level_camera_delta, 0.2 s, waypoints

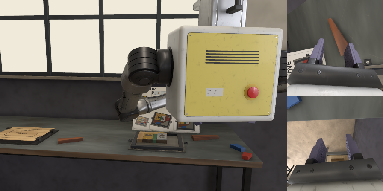R 587 314 1189, -10 99 0, -4 0 100, 49. L 316 320 1199, 63 77 7, -45 44 -77, 49. Base. Camera 1288, 0 15 99, 100 -1 0

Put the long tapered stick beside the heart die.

R500500500 L507495503480480491500 B500500500
